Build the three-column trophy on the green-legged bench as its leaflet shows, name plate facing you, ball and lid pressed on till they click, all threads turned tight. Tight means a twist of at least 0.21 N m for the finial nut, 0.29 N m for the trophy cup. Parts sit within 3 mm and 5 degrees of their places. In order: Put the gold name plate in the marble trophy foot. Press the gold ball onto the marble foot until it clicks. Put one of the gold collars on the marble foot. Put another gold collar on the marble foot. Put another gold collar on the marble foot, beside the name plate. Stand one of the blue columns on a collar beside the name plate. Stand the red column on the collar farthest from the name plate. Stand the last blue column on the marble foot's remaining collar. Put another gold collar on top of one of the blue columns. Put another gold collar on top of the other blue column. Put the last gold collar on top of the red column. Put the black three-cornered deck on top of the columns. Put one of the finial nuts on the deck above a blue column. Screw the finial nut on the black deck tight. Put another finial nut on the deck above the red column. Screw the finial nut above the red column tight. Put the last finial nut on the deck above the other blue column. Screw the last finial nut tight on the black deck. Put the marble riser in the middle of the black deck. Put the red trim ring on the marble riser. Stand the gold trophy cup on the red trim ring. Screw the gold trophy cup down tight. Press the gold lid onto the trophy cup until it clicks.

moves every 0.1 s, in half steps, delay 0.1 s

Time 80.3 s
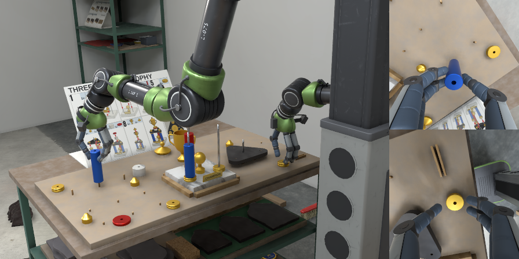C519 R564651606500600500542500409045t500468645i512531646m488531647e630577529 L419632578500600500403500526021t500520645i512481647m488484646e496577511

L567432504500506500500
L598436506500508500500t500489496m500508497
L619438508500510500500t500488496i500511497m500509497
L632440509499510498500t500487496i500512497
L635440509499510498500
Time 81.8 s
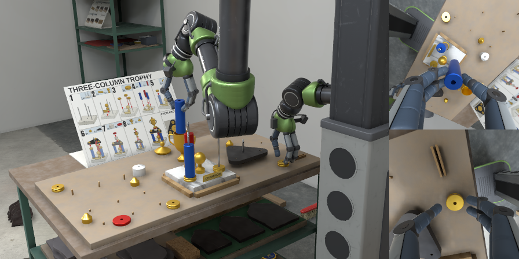C519 R564651606500600500542500409045t500468645i512531646m488531647e630577529 L486597582499600500410499544020t500519645i512481647m488484646e515582499

L632448509500510497500
L616464508500510497500
L590490505
L558508502
L530512501500502500500
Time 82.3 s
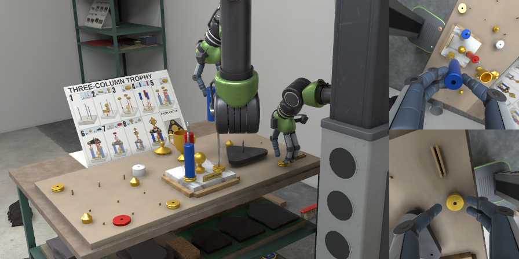C519 R564651606500600500542500409045t500468645i512531646m488531647e630577529 L508590584500600500413500550020t500519645i512481647m488484646e518581503

hold
hold
hold
hold
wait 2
R499514498 L502502499497500500500
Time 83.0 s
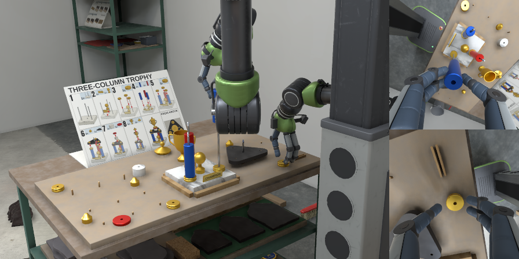C519 R564651606500600500542500409045t500468645i512531646m488531647e630577529 L511592584500600500414500550020t500519645i512481647m488484646e519581502

R499526498 L502504499496500498500
R499528498 L503506500493500497500
L502506499493500497500
L502510499
L500518497
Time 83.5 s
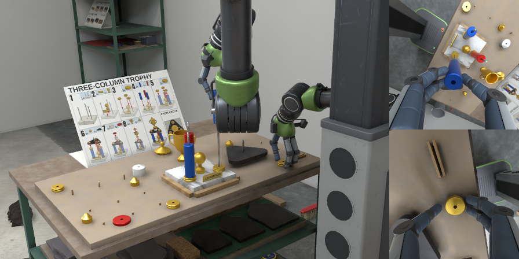C519 R564655606500600499542499409045t500468645i512531646m488531647e629577530 L511593584501600497414502550020t500519645i512481647m488484646e519581503

L500534497
L500550497
L500570497
L500588497
L500602497t500488496m500510496
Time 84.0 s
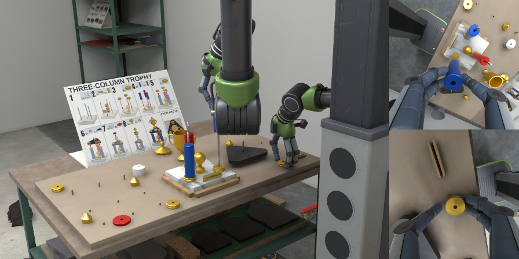C519 R564655606500600500542500409045t500468645i512531646m488531646e629577530 L511601584501600496414503550020t500519645i512482647m488484646e519581501

L500604497
L500604497
L500598497
L500582497
L500562497
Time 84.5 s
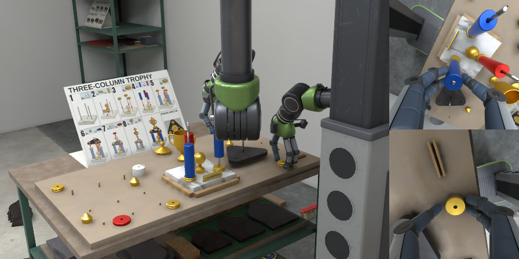C519 R564655606500600500542500409045t500468645i512531646m488531646e629577530 L511622584501600496414503550020t500520645i512482647m488484646e518582494

L500536497
L500518497
hold
hold
hold
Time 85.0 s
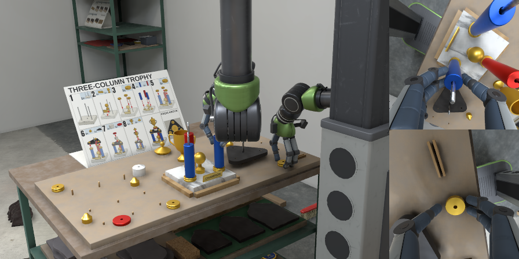C519 R564655606500600500542500409045t500468645i512531646m488531646e629577530 L511628584501600496414503550020t500520645i512482647m488484646e518582492

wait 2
Rt500504500i500496500m500495500 Lt500494498i500506498m500505498
Lt500499500i500501500m500501500
Ri500496500m500495500 Lt500501500i500499500m500499500
Rt500504500i500496500m500495500 Lt500503500i500497500m500497500
Rt500504500i500496500m500495500 Lt500504500i500496500m500496500
Ri500496500m500495500 Lt500508500i500491500m500490500
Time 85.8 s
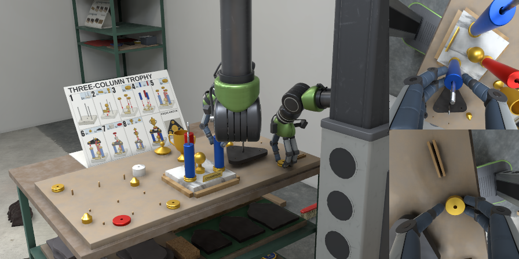C519 R564655606500600500542500409036t500473645i512526646m488525646e629577530 L511628584501600496414503550024t500522645i512480647m488482647e518582492

Rt500504500i500496500m500495500 Lt500509500i500490499m500489500
Rt500499500i500496500m500501500 Lt500506500i500493499m500491500
Rt500504499i500498500m500497499 Lt500503500
Rt500509497i500495498m500493497
Rt500513496i500492497m500489497
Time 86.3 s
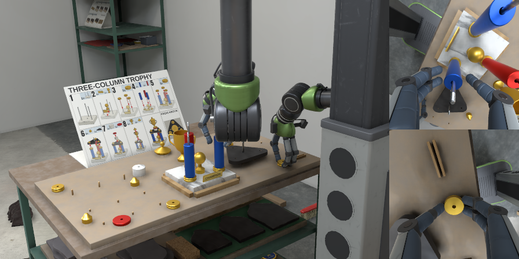C519 R564655606500600500542500409032t500474645i512523647m488523647e629577530 L511628584501600496414503550044t500531645i512470647m488470647e518582492

Rm500490497
R500488497i500491498 L502486499
R496472495 L502464499
R480450490 L496446488
R455428478 L486436471500502500500
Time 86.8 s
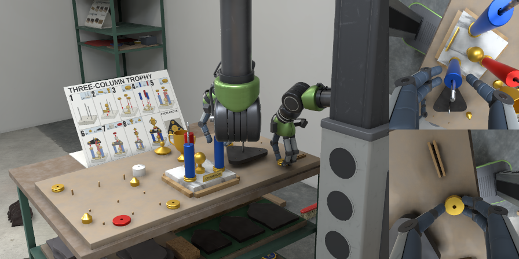C519 R563653606500600500542500409029t500476644i512522646m488521646e630577530 L511625584501600496414503550045t500531645i512469647m488470647e518582493

R429412470 L464444460
R409404459 L432462460
R400400456 L402480477500500500500
R393400454500500500500 L380492500500498500500
R393400454 L366500520
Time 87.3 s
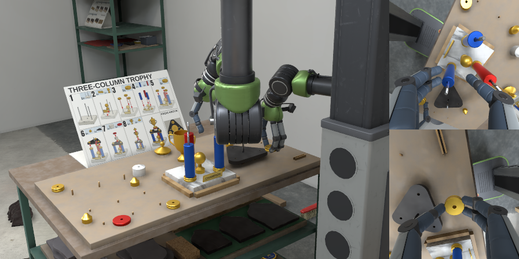C519 R551638601500600500542500409029t500476644i512522646m488521646e630578537 L503617579501600496414503551045t500531645i512469647m488470647e517582489

R393400454 L359508527501496502500
R393400454 L357516524501496502500
R392400452 L356526512501496502500
R391404451 L357534500
R391410451 L357540490504496502500
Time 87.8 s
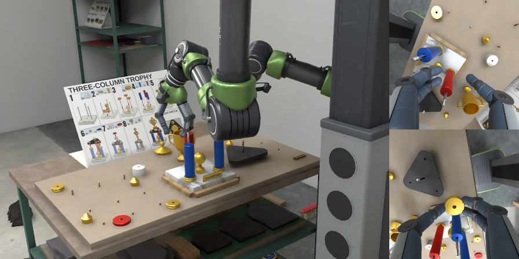C519 R530619592500600500542500409029t500476644i512522646m488521646e617582549 L476619584502600496413503549045t500531645i512469647m488470647e515582496

R402434457 L358544484
R425472465 L360544483
R454500477 L360544483502498503500
R476510488 L362544486502498503500
L360544487502496503500
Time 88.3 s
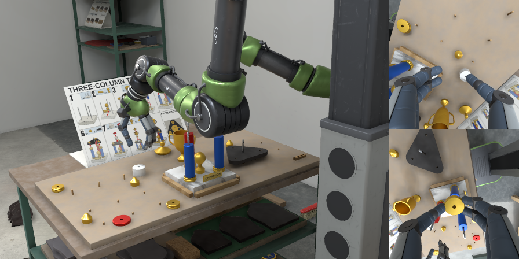C519 R512609585500600500542500409029t500476644i512522646m488521646e599582553 L448627582502600498412503548045t500531645i512469647m488470647e509581502

L361544489
L360544487502496503500
L360544487502496503500
L361544484
L361544482501496502500
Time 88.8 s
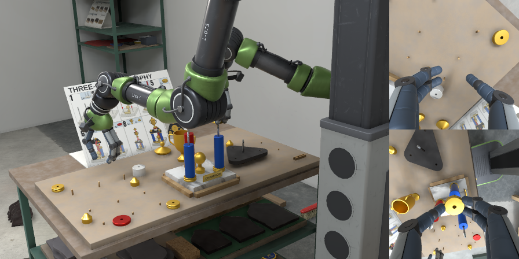C519 R510609584500600500542500409029t500476644i512522646m488521646e598582554 L421636580501600499411502546045t500531645i512469647m488470647e496577510

L364546479501496502500
L370548477502496503500
L390550478
L417548481502498503500
L449540487
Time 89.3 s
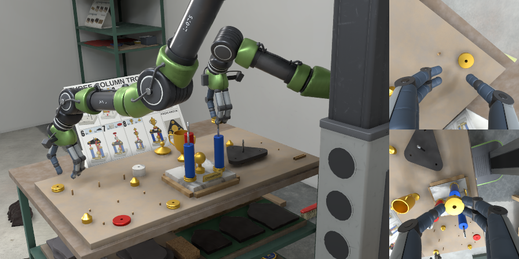C519 R510609584500600500542500409029t500476644i512522646m488521646e598582554 L394646576501600499410501543045t500531645i512469647m488470647e477567519

hold
hold
L502500499
hold
hold
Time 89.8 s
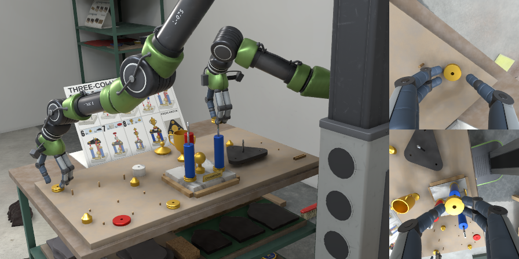C519 R510609584500600500542500409029t500476644i512522646m488521646e598582554 L387651575500600500410500543045t500531645i512469647m488470647e469562522

hold
hold
Ri500490497
hold
R504498499 L504496499
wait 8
R504500499 L503498500
L503504500
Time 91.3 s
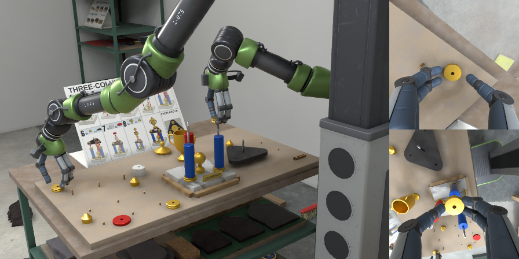C519 R511609584500600500542500409029t500476644i512522646m488521646e599582554 L387651575500600500410500543045t500531645i512469647m488470647e469562522

R504502499499500498500 L503508500
L504510499
R502502499499500496500 L504512499
R502502499499500496500 L504512499
R502504499 L504510499
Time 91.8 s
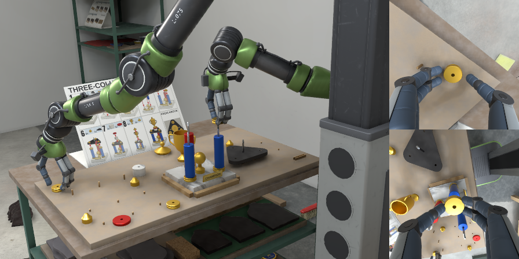C519 R511610584502600499542499409029t500476644i512522646m488521646e598582554 L388654575500600500410500543045t500531645i512469647m488470647e468561522

R502506499 L504506499
R503510500
R503512500
R504510499
hold
